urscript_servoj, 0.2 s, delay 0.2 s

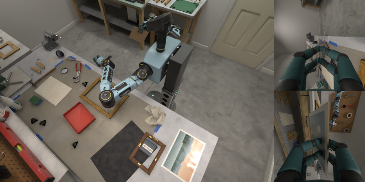R joints 22 63 -12 80 144 -95 -84, 448 -303 161, 0 99 -17, 0 17 99, 0, tips 19 0 124, 19 11 133, -19 12 133, -19 2 124. L joints 119 82 -122 138 27 -49 75, 531 244 193, 91 -13 -39, -38 5 -92, 0, tips 18 8 128, 19 -3 130, -19 -4 130, -19 7 128. Torso joints 657. Base. Camera -274 682 1047, 33 -38 -86, -81 -58 -6
servoj([0.3874, 1.0945, -0.2080, 1.3990, 2.5081, -1.6507, -1.4609]) # right
rq_move(255) # right
set_thumb([0.019, 0.000, 0.124]) # right
set_index([0.019, 0.011, 0.133]) # right
set_middle([-0.019, 0.012, 0.133]) # right
set_ring([-0.019, 0.002, 0.124]) # right
servoj([2.0846, 1.4390, -2.1229, 2.4172, 0.4741, -0.8547, 1.3162]) # left
rq_move(255) # left
set_thumb([0.018, 0.008, 0.128]) # left
set_index([0.019, -0.003, 0.130]) # left
set_middle([-0.019, -0.004, 0.130]) # left
set_ring([-0.019, 0.007, 0.128]) # left
set_torso([0.657])
set_base([0.000, 0.000, 0.0000])

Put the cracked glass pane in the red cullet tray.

servoj([0.3841, 1.0962, -0.2058, 1.4020, 2.5101, -1.6494, -1.4612]) # right
set_thumb([0.019, 0.015, 0.115]) # right
set_index([0.019, -0.030, 0.101]) # right
set_middle([-0.019, -0.031, 0.100]) # right
set_ring([-0.019, 0.031, 0.097]) # right
servoj([2.0761, 1.7314, -2.0921, 2.4493, 0.6112, -0.7303, 1.0066]) # left
set_thumb([0.018, -0.006, 0.122]) # left
set_index([0.019, 0.037, 0.088]) # left
set_middle([-0.019, 0.035, 0.089]) # left
set_ring([-0.019, -0.022, 0.110]) # left
set_base([0.000, 0.000, -0.0002])
